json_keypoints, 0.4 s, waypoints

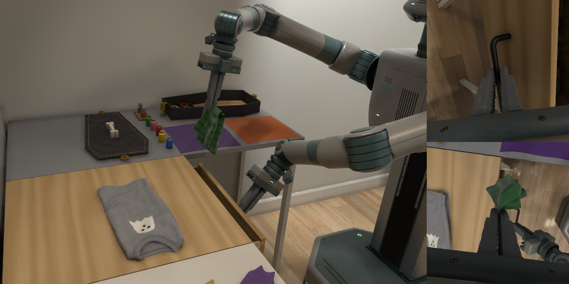R 726 -194 985, 17 0 -99, -99 -1 -17, 3. L 673 -38 660, 62 1 -78, 78 2 62, 10. Base. Camera 1216 924 1423, -38 -83 -42, -92 39 6
{"right": {"points": [705.6, -194.6, 1103.3, 737.5, -194.1, 987.1, 714.9, -194.4, 983.1]}, "left": {"points": [598.3, -38.9, 754.3, 684.8, -37.5, 669.7, 661.5, -38.1, 651.1]}, "base": [0.0, 0.0, 0.000]}

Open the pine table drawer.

{"right": {"points": [704.9, -194.3, 1103.8, 735.4, -194.0, 987.3, 715.7, -194.2, 983.9]}, "left": {"points": [493.2, -41.7, 755.4, 574.7, -40.6, 666.7, 558.9, -40.8, 654.5]}}
